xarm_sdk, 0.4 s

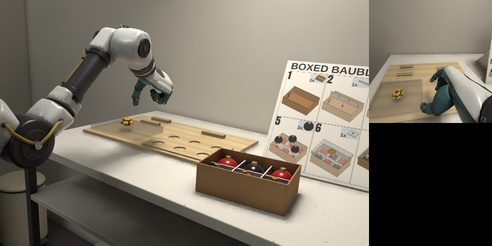R 668 -177 132, 23 49 -84, 90 -44 -1, 40, tips 15 9 124, 15 84 126, 7 43 74, -10 40 66, -22 39 60. Base. Camera -86 -769 315, 82 51 -25, 54 -84 5
arm.set_servo_cartesian([667.5, -176.9, 132.1, -179.5, -33.0, 63.8])
arm.set_gripper_position(352)
arm.move_thumb(14.9, 9.1, 124.1)
arm.move_index(15.2, 84.3, 125.7)
arm.move_middle(6.5, 43.4, 74.0)
arm.move_ring(-9.8, 39.9, 65.8)
arm.move_little(-21.6, 39.0, 59.7)
base.move(0.0, 0.0, 0.0)

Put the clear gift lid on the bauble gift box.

arm.set_servo_cartesian([702.0, -95.9, 102.6, -180.0, -33.4, 71.9])
arm.move_thumb(15.5, 8.9, 125.0)
arm.move_index(15.2, 84.4, 125.8)
arm.move_middle(5.7, 43.5, 73.5)
arm.move_ring(-9.8, 39.8, 65.9)
arm.move_little(-21.4, 39.0, 59.7)
